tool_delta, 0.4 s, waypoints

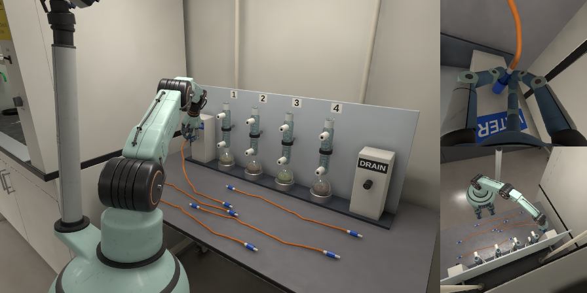R -163 468 1379, -22 90 37, -69 -41 59, 7, tips 0 -25 145, 5 0 146, -4 1 146. Base. Camera 629, 0 35 94, 100 1 0

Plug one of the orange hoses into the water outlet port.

R502500500499499499539t500533479i459479452m541478451 B500500500
